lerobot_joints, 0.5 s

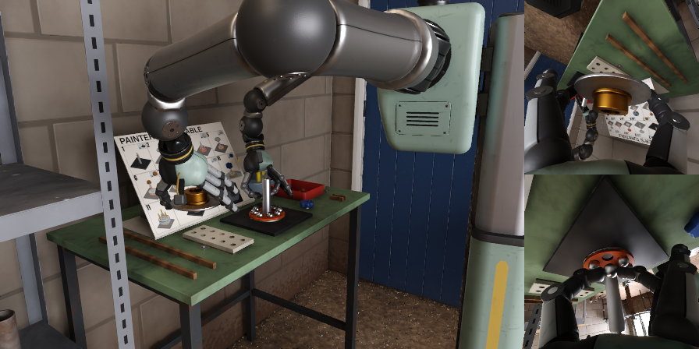R joints 99 26 -127 85 -51 36 -63, 508 -118 56, -32 29 -90, -79 -60 9, 15, tips 0 -18 129, 23 89 140, 0 15 131, -23 77 145. L joints 115 82 -122 117 -52 21 -27, 469 298 168, 17 -56 -81, 92 38 -7, 98, tips 0 59 145, 23 -82 144, 0 -57 147, -23 -82 144. Torso joints 758. Base. Camera -15 979 425, 42 -87 -24, -90 -43 -1
{"right_j1.pos": 99.2, "right_j2.pos": 25.5, "right_j3.pos": -127.1, "right_j4.pos": 85.3, "right_j5.pos": -51.1, "right_j6.pos": 35.7, "right_j7.pos": -63.2, "right_grip.pos": 12, "right_thumb_x.pos": 0.0, "right_thumb_y.pos": -18.5, "right_thumb_z.pos": 129.1, "right_index_x.pos": 23.0, "right_index_y.pos": 88.7, "right_index_z.pos": 140.2, "right_middle_x.pos": 0.0, "right_middle_y.pos": 14.6, "right_middle_z.pos": 130.8, "right_ring_x.pos": -23.0, "right_ring_y.pos": 77.4, "right_ring_z.pos": 145.0, "left_j1.pos": 114.6, "left_j2.pos": 81.9, "left_j3.pos": -122.2, "left_j4.pos": 116.6, "left_j5.pos": -52.4, "left_j6.pos": 21.2, "left_j7.pos": -27.3, "left_grip.pos": 78, "left_thumb_x.pos": 0.0, "left_thumb_y.pos": 59.1, "left_thumb_z.pos": 145.4, "left_index_x.pos": 23.0, "left_index_y.pos": -82.1, "left_index_z.pos": 143.7, "left_middle_x.pos": 0.0, "left_middle_y.pos": -56.7, "left_middle_z.pos": 147.0, "left_ring_x.pos": -23.0, "left_ring_y.pos": -82.1, "left_ring_z.pos": 143.7, "t1.pos": 757.7, "forward.pos": 0.0, "left.pos": 0.0, "turn_left.pos": 0.0}

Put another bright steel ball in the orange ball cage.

{"right_j1.pos": 97.8, "right_j2.pos": 24.4, "right_j3.pos": -126.9, "right_j4.pos": 85.2, "right_j5.pos": -50.2, "right_j6.pos": 34.3, "right_j7.pos": -63.2, "right_grip.pos": 1, "right_thumb_x.pos": 0.0, "right_thumb_y.pos": -7.0, "right_thumb_z.pos": 122.7, "right_index_x.pos": 23.0, "right_index_y.pos": 89.5, "right_index_z.pos": 139.9, "right_middle_x.pos": 0.0, "right_middle_y.pos": -3.6, "right_middle_z.pos": 120.2, "right_ring_x.pos": -23.0, "right_ring_y.pos": 77.1, "right_ring_z.pos": 145.2, "left_j1.pos": 114.8, "left_j2.pos": 82.0, "left_j3.pos": -122.1, "left_j4.pos": 116.6, "left_j5.pos": -52.6, "left_j6.pos": 21.3, "left_j7.pos": -27.3, "left_grip.pos": 66, "left_thumb_x.pos": 0.0, "left_thumb_y.pos": 35.7, "left_thumb_z.pos": 145.6, "left_index_x.pos": 23.0, "left_index_y.pos": -82.6, "left_index_z.pos": 143.5, "left_middle_x.pos": 0.0, "left_middle_y.pos": -20.6, "left_middle_z.pos": 144.2, "left_ring_x.pos": -23.0, "left_ring_y.pos": -82.6, "left_ring_z.pos": 143.5, "t1.pos": 758.0, "forward.pos": 0.2, "left.pos": 0.1, "turn_left.pos": 0.0}
